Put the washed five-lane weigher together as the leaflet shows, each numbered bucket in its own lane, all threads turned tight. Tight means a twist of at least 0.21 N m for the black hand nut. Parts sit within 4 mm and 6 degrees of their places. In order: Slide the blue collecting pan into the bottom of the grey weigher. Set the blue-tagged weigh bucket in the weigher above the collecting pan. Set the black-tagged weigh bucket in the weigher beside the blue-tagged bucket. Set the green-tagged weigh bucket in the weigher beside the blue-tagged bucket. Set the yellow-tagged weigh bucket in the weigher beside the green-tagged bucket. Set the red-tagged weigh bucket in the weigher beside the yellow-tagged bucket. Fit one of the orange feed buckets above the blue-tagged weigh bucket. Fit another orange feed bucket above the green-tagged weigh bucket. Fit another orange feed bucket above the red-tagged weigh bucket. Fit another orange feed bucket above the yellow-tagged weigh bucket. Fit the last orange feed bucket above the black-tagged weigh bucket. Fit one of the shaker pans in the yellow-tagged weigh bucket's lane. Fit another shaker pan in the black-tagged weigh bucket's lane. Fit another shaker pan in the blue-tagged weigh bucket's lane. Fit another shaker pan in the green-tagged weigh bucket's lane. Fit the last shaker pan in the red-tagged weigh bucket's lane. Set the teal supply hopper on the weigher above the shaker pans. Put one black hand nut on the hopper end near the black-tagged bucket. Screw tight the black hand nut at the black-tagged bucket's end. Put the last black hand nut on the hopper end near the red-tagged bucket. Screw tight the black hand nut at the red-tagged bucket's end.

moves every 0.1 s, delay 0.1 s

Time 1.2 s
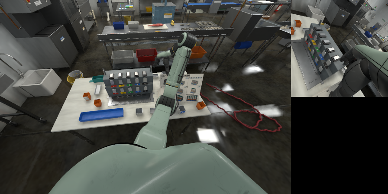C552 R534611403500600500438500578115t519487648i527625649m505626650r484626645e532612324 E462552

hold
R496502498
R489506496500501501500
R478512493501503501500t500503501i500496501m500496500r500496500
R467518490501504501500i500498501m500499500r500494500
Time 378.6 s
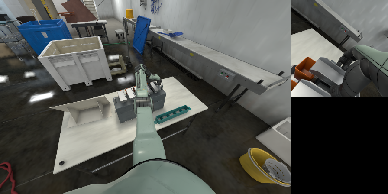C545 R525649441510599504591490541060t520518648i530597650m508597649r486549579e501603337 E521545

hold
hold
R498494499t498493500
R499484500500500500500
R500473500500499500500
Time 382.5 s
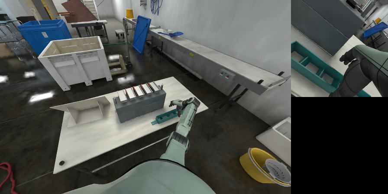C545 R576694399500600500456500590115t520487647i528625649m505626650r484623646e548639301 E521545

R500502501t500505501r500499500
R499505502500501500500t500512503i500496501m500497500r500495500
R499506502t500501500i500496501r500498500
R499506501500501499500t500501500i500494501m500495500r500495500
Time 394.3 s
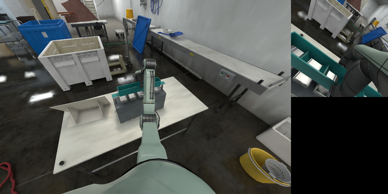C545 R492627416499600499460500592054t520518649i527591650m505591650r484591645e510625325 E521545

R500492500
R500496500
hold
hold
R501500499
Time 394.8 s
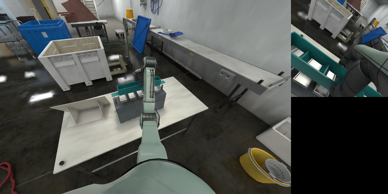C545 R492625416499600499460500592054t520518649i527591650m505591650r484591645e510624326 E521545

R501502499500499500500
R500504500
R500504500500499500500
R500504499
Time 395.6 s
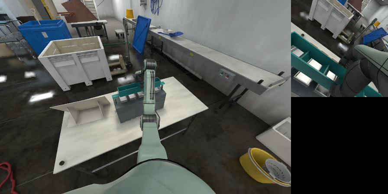C545 R492629416499600499458500591054t520518649i527591650m505591650r484591645e510626324 E521545

R500505499
R500504499
R500504500
R500504500
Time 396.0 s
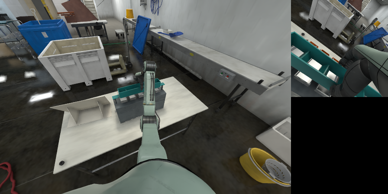C545 R492631416499600499458500591054t520518649i527591650m505591650r484591645e510627323 E521545

R500504499
R500504499
R500504499
R500503500
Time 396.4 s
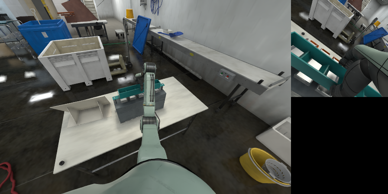C545 R492634416499600499458500591054t520518649i527591650m505591650r484591645e510629322 E521545

R501501500
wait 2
R500500500t500523496i500488498m500492498r500497500
Rt500509499i500495499m500497499r500499500
Rt500499500i500501500m500501500r500501500
hold
Ri500501500m500501500r500501500
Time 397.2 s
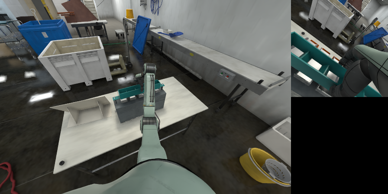C545 R492634416499600499458500591059t520515649i527593650m505593650r484592645e510629322 E521545

Rt500500499i500501500m500501500r500501500
Rt500498500i500503500m500503500r500503500
Rt500495500i500507500m500507500r500507500
Rt500492500i500509500m500509500r500510500
Ri500509500m500509500r500510500
hold
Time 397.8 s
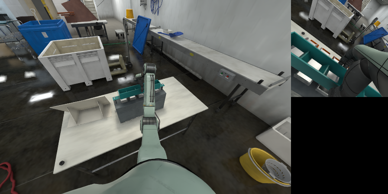C545 R492634416499600499458500591072t520510648i527601650m505601650r484601645e510629322 E521545

hold
hold
hold
R500494499
R500487499
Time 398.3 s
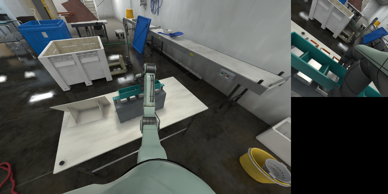C545 R493634416499600499458500591078t520507648i527605650m505604650r484605645e510629322 E521545

R500481500
R500478500
R500479500
R500485500
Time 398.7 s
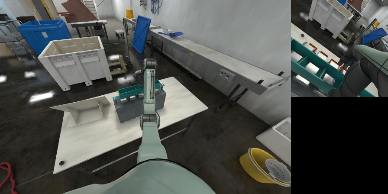C545 R492626416499600500458500591079t520507648i527605650m505605650r484605645e510625325 E521545

R500492500
R500497500
hold
R500500500
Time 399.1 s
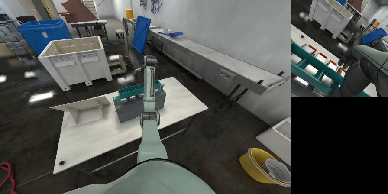C545 R492623416499600499458500591079t520507648i527605650m505605650r484605645e510623327 E521545

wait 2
Ri499501500m500499500
Rt500495501i498506501m500485495r500492499
Rt499488501i495511501m501460476r501468488
Rt500485500i494516499m502453454r502446460
Rt500486498i495511498m502466452r503454444
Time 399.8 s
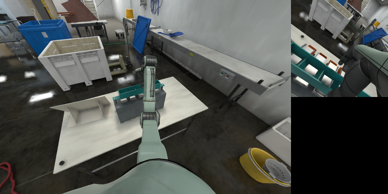C545 R492623416499600499458500591078t520502649i525612651m505586643r484593643e510623327 E521545

Rt500491498i497508497r502477454
hold
Rm501499493r501499492
Ri500501500m501500494r500501494
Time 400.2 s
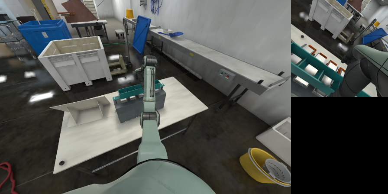C545 R492623416499600499458500591082t519487647i520624648m507552595r486548586e510623327 E521545

Rr500501495
hold
hold
hold
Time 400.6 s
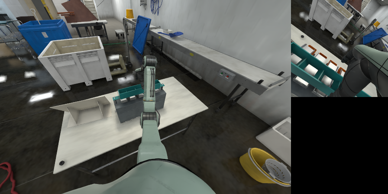C545 R492623416499600499458500591083t519487647i520625648m508552590r487548580e510623327 E521545

hold
R494495496500497499500t500504501i499496501
R485491491501494499500t500507502i499493502
R472490483503490499500t500510501i500491501
R461492474503487498500t500511501i500490501
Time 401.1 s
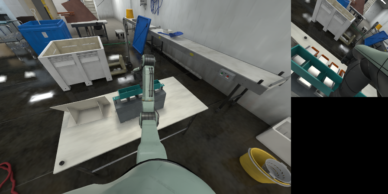C545 R486620412500600502450499587073t519493649i519618650m508552589r487548580e507623326 E521545

R454496468503486498500t500511500i500490500
R450501465503485499500t500510500i500490500
R449508463503485499500t500510500i500490500
R450512462502486499500t500510500i500490500
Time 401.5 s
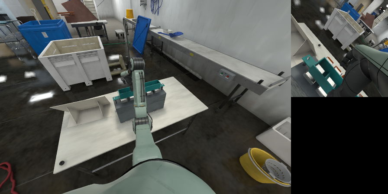C545 R468619399502600507435496576055t519505649i519606650m508552589r487548580e500628322 E521545

R452516462502486500500t500510500i500489500
R453519462502487500500t500509500i500489500
R454523461501487500500t500509500i500495500
R455524462501488500500t500502500i500496500
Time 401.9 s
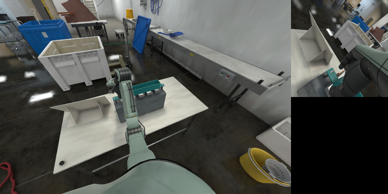C545 R446627382501599511421494561037t519517649i519593650m508552589r487548580e490637312 E521545

R456526463500488500500t500502500i500497500
R457527462500488500500t500499500i500498500
R458528462500489501500t501506499i501493499m500500499r500500499
R459529462500489501500t500501500i500499500m500501500r500500499
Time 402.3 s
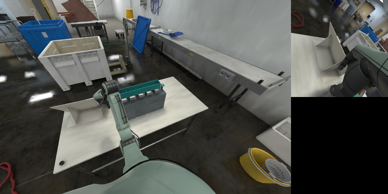C545 R427639366500599513411494545033t519519649i519590650m508552589r487548580e483646299 E521545

R460529463499489501500t500502500i500498500r500500499
R460529463499489501500i500503500r500500501
R460530463499488500500i500501500r500500501
R460531463499488500500
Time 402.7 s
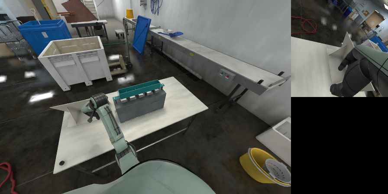C545 R407653347498599512404494527030t520522649i520589650m508553589r487548580e478653284 E521545

R460530463498489500500
R461530463498488500500
R460529463498488501500
R460529463498488501500
